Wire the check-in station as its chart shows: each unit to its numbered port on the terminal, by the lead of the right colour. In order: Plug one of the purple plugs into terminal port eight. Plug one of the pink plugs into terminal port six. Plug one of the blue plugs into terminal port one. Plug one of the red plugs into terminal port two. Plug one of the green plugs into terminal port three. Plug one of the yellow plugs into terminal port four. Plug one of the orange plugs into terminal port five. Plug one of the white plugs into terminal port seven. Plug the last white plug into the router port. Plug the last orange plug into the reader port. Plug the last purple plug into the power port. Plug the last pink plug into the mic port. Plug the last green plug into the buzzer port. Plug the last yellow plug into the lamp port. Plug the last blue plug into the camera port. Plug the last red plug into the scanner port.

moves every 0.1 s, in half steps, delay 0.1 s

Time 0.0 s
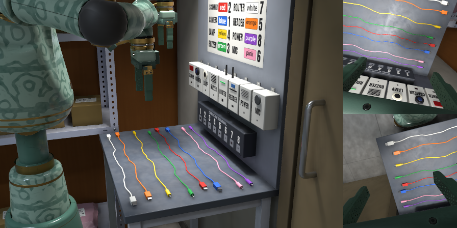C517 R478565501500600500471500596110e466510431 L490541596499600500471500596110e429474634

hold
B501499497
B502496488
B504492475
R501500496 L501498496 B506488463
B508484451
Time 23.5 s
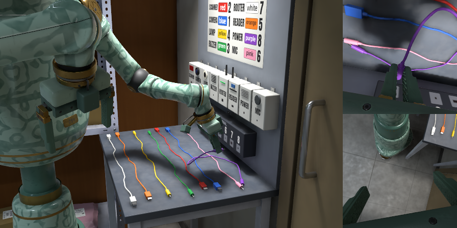C517 R454562412488593533571485568110e395521365 L539625537535593512470499595011e467570580

L528502508
hold
hold
hold
hold
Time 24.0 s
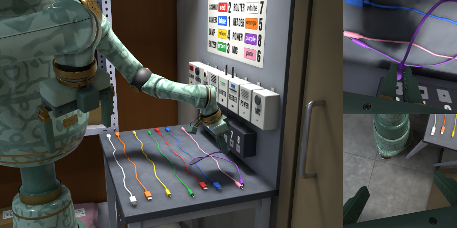C517 R454562412488593534571485568110e395521365 L542625538536593512470500595011e468569579

hold
hold
hold
hold
L507500505
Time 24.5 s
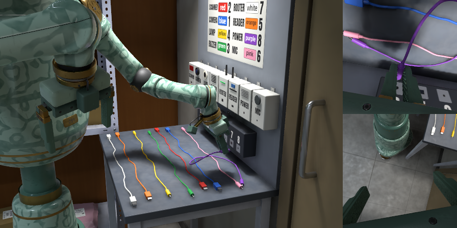C517 R454562412488593534571485568110e395521365 L542625538536593512470500595011e468569579

L516500512
L518498513498502500500
L518498513
L516498512
L511498506
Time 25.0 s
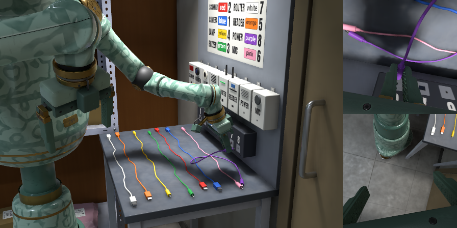C517 R454562412488593534571485568110e395521365 L547625541536593511471500596011e470568579

L507498503
hold
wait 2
L500500500
L504500501
L509498503
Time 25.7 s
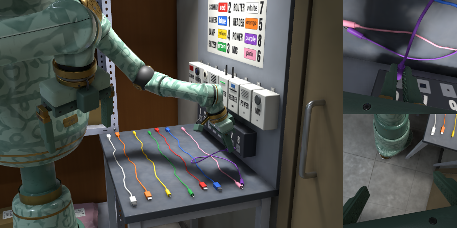C517 R454562412488593534571485568110e395521365 L548625541536593511471500596011e471568579

L511498504
L509500505
L511500504
L513500506
L515500508
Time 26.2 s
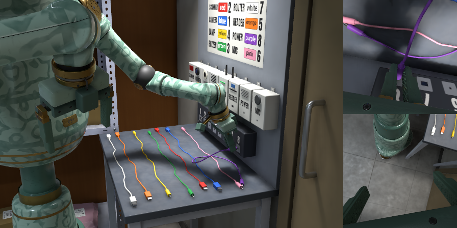C517 R454562412488593534571484568110e395521365 L550625542535593510471500596011e472567578

L517500507
L520500509
L519500507
L502502502500500500500
L502500502
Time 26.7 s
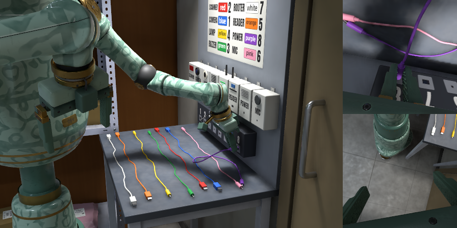C517 R454562412488593534571484568110e395521365 L551625542534593510471500596011e473567577

hold
hold
hold
hold
L498500502
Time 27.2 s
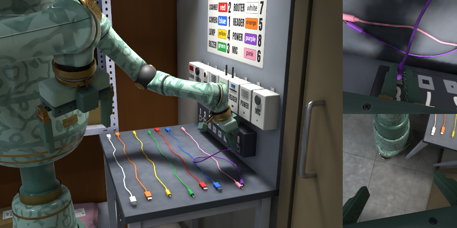C517 R454562412488593534571485568110e395521365 L551625542534593510471500596011e473567578

L496500501
L494500501
hold
hold
L498498500500500500500
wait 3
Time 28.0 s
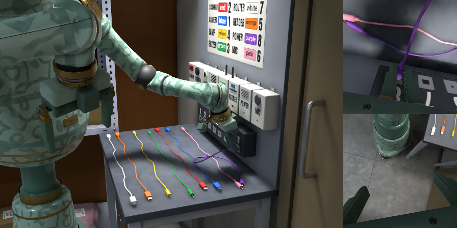C517 R454562412488593534571485568110e395521365 L551625542535593510471501596011e472567578

hold
L498498500
hold
hold
L498498500500500500512
hold
hold
L500500500
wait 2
L496496501
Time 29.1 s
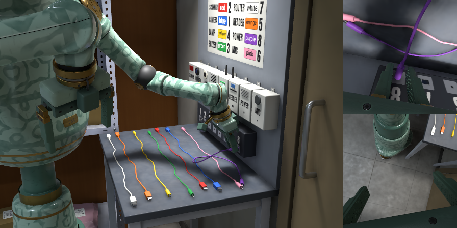C517 R454562412488593534571485568110e395521365 L551625542535593510471501596023e472567578

L479482497500498502500
L461468496
L449470512500490500500
L441482534500478498500
L424494565500462498500
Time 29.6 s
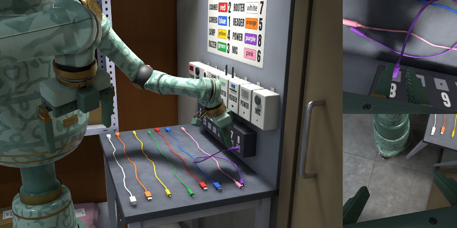C517 R454562412488593534571485568110e395521365 L543620543535593512466501594023e467568585

L409502586498452498503
L405506603498448498500
L409508610498448498500
L420510619500448498500
L431514623500448498500
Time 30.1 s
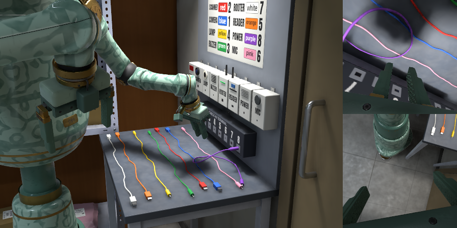C517 R454562412488593534571485568110e395521365 L520620568529593523430504572026e447565603

L442516627500450498500
L449518632500450498500
L457518633502450498500
L463518634502452498500
L471518634502456498500e471476521
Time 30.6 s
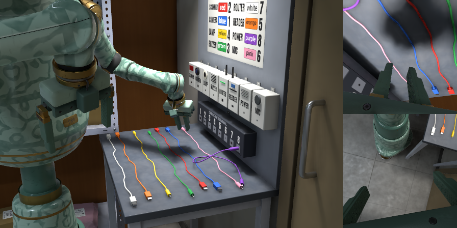C517 R454562412488593534571485568110e395521365 L507625601518593533406506534026e433557614

L480516635502458498500
L488514636502458498500
L493516631502460498500
L504518611502466498500
L512522585502476498500
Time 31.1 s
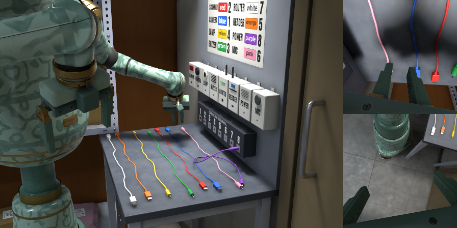C517 R454562412488593534571485568110e395521365 L503630636506593537400508497026e433554616

L522526557502486498500
L526528536502492500500
L519518517
L509506505
hold
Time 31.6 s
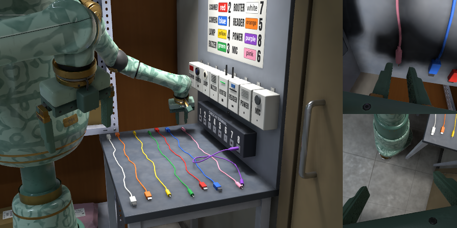C517 R454562412488593534571485568110e395521365 L508636647503592538401508487026e441556613

hold
L504516501501500494504
L507532505500498490500
L507534503
L504528501
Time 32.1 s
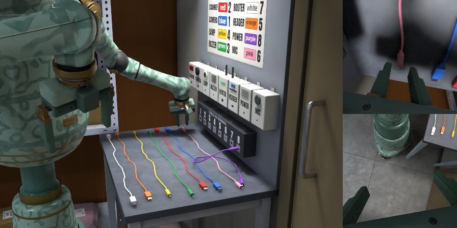C517 R454562412488593534571485568110e395521365 L509640648506592539402512487030e442559611

hold
L500504500
L500500500
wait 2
L500502500
L500506500
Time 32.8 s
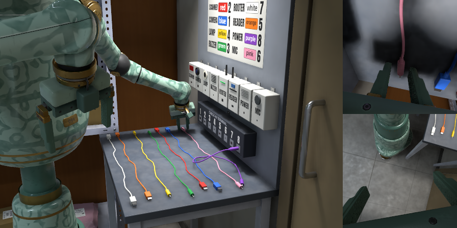C517 R454562412488593534571485568110e395521365 L509643648507592539402513487030e443560609

L500508500
L500508500
L500500500
hold
hold
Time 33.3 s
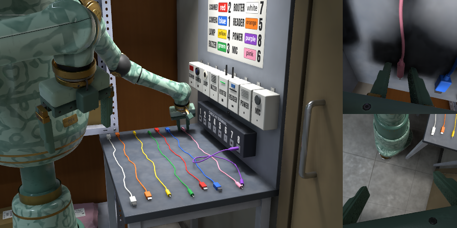C517 R454562412488593534571485568110e395521365 L509644648507592539402513487030e444560609

hold
hold
hold
L500500500500500500470
hold
L502502498
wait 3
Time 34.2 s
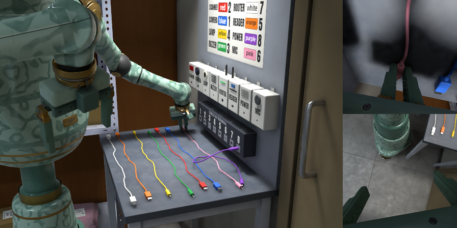C517 R454562412488593534571485568110e395521365 L510644647506592539402512487011e444560609

hold
hold
hold
L494474499500502500500
L487450492500506500500
L477438471500512500500
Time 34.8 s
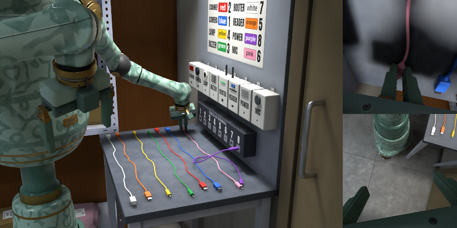C517 R454562412488593534571485568110e395521365 L509641647507592539402513488011e440558612

L473440446500516502500
L466444416501524504500
L460446395499530504500
L458448383499532504500
L464448380499532504500e465482512
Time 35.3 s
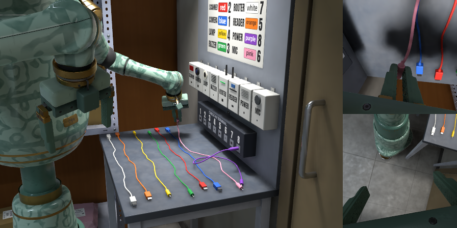C517 R454562412488593534571485568110e395521365 L501625628514592537401512508011e424553617

L486450379499538506500
L511456381499544506500
L545468393501550506500
L572480409501554506500
L595490422501556506500
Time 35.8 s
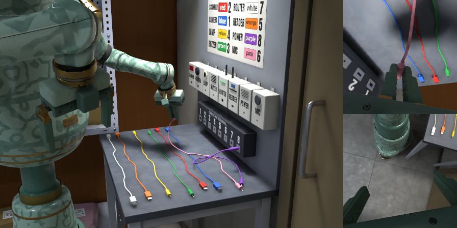C517 R454562412488593534571485568110e395521365 L504615598523592531411507545011e433550619

L606500428501558506500
L599508427501558506500
L584516419501558504500
L555528406501556504500
L534538397502556502500
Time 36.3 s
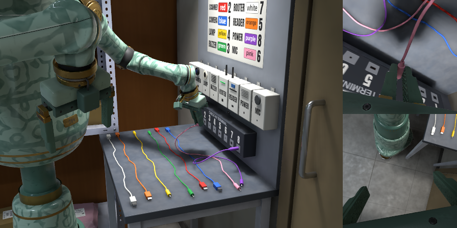C517 R454562412488593533571485568110e395521365 L527617578530593519444502583011e453557608

L523538415502546502500
L521528444500532500500
L531518477500516500500
L538510500500506500500
L527504506
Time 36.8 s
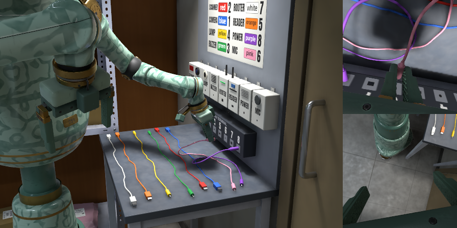C517 R454562412488593533571485568110e395521365 L535624563534594511470500595011e459563599

hold
hold
hold
hold
hold
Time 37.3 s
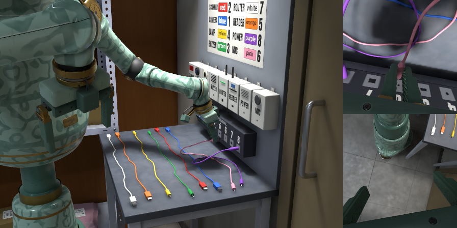C517 R454562412488593534571485568110e395521365 L537625563534594511470500596011e460563599

L503500508
L507500515498498498500
L509498515
L508498509
L507498503
hold
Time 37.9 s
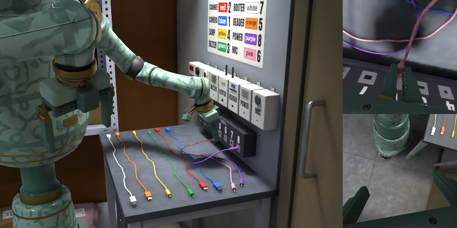C517 R454562412488593534571485568110e395521365 L539625566534593510470501595011e460562599

hold
hold
L500500500
L504500501
L509498503
L511498502
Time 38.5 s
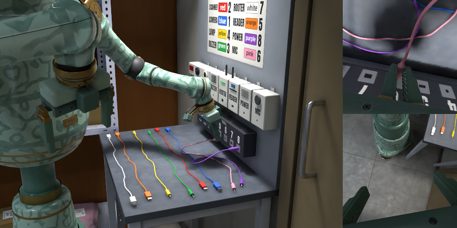C517 R454562412488593534571485568110e395521365 L540625566534593510470501595011e461562599

L511500502
L513500504
L513500506
L513500506
L513500506
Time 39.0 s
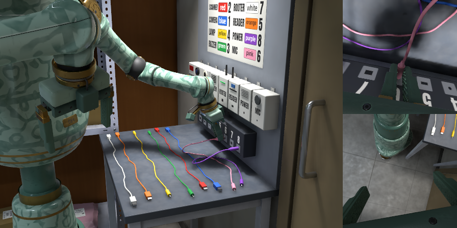C517 R454562412488593534571485568110e395521365 L542624566534594510470501595011e462562598

L515500506
L517502507
L519502507500500498500
L519502507
L502502502500500500500
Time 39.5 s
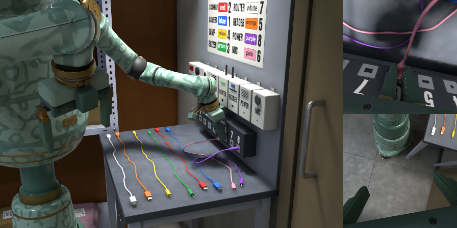C517 R454562412488593534571484568110e395521365 L543625567533594509470501595011e463562597

hold
hold
hold
hold
hold
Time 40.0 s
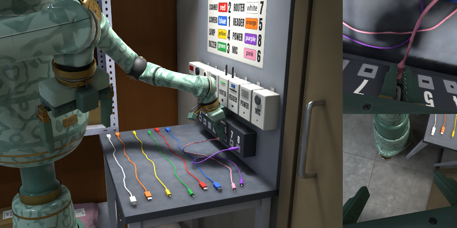C517 R454562412488593534571485568110e395521365 L543625567533594510470501595011e463562597

L498500500
L496498501
hold
hold
hold
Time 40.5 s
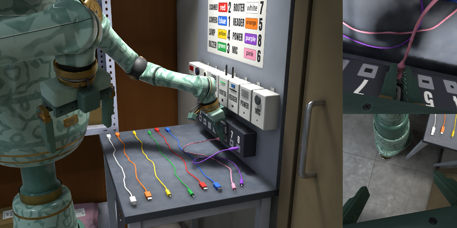C517 R454562412488593534571485568110e395521365 L543625567534594509470501595011e463562597

hold
L498498500500500500500
hold
hold
hold
L498498500
hold
hold
hold
L498498500500500500512
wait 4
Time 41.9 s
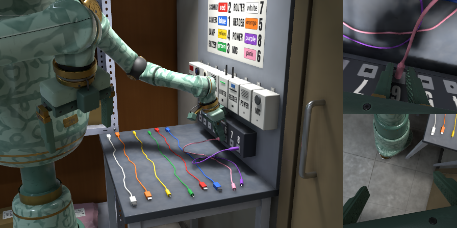C517 R454562412488593534571485568110e395521365 L543624567534594509470501595023e462562598

L500500500
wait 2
L498496498
L483482495
L466468489
L460470480502508500500
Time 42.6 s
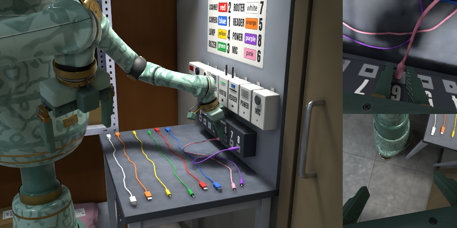C517 R454562412488593534571485568110e395521365 L541622566534594509470501595023e461561600

L463482472502520502504
L462494456500536502500
L460500444500546500503
L462504439500552500500
L465508437500552500500
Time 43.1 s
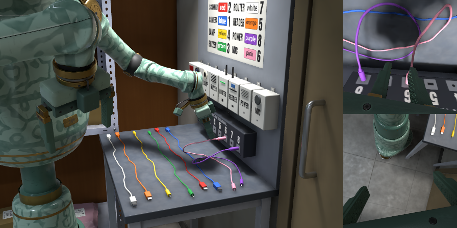C517 R454562412488593534571485568110e395521365 L531619555536593501497500600029e458559604

L473510436498554500500
L482512438498554500500
L492514438498554500500
L502516439498552500500
L509516442498552500500
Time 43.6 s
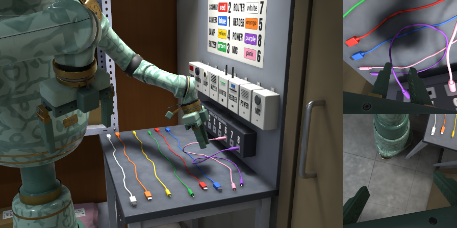C517 R454562412488593534571485568110e395521365 L526622539532593484545500589029e460561600

L511516441498552500500
L510518440500552500500
L508520438500554498500
L506518438498554498500
L504518440498552500500
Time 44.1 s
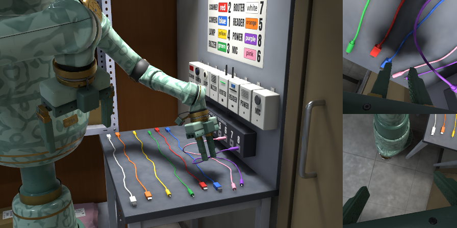C517 R454562412488593533571485568110e395521365 L529627523522593470581500558029e468564589

L506518448498544500500
L507520458498536500500
L512528472500522500500
L517532481500512498500
L513522490
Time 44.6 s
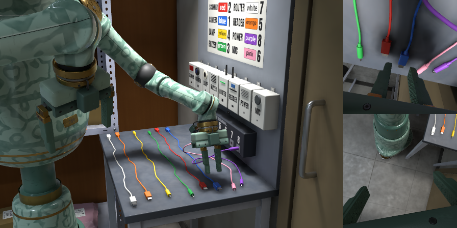C517 R454562412488593533571485568110e395521365 L531634511511593464595500530029e473567578

L504508497
hold
hold
hold
hold
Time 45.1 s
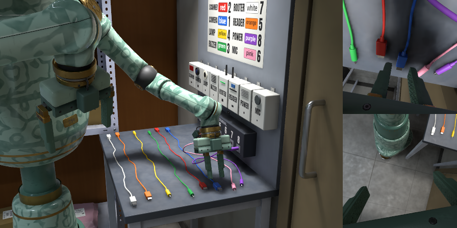C517 R454562412488593534571485568110e395521365 L532636511511593464596500529029e473567577

L502514498500498500500
L504530497500496500500
L504534497
L502528500
L500520500
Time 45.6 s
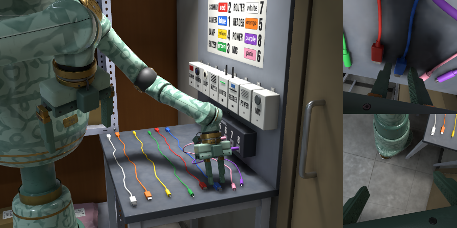C517 R454562412488593534571485568110e395521365 L533642510512593464595500531029e473569573

L498514500
hold
hold
L500502502500500500471
hold
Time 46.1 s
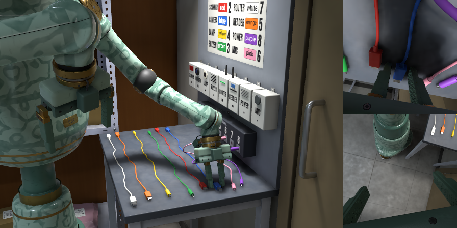C517 R454562412488593534571485568110e395521365 L533644510512593464595500531016e472569572

hold
hold
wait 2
L496476499500498500500
L492450499502494500500
L481436497500488500500
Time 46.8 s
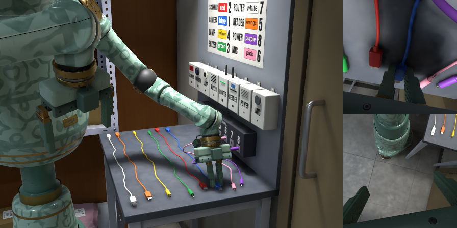C517 R454562412488593534571485568110e395521365 L532640510513593464595499532016e472568575

L465438494500478502500
L444434491500464500500
L426426492500452500500
L422424509500446500500e461504545
L433430533500446500500
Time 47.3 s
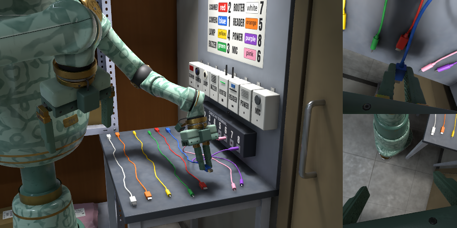C517 R454562412488593534571485568110e395521365 L519623509522593469581500558016e465567587

L461444573500448500500
L487458607500452500500
L509474628500460500500
L522484634500468500500
L528488631500472500500e476418577
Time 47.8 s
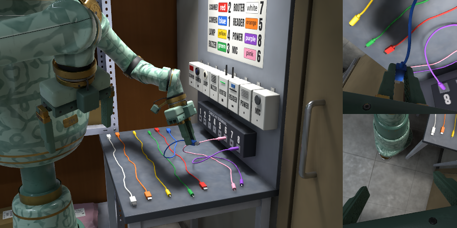C517 R454562412488593534571485568110e395521365 L514611533533592480551500586016e458555608

L528486631502472500500e479412568
L528486633502472500500e485402559
L526488632500472500500e494390550
L522492624500472500500e498396537
L518496611500472500500e482444523
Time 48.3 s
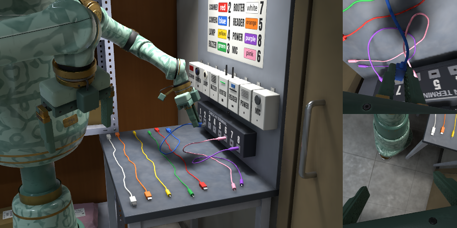C517 R454562412488593534571485568110e395521365 L521608567537592489528500596016e454529623

L510504610502472500500e452498518
L496514624502468500500
L479528631502464500500
L464542628502462500500
L456552617502462502500
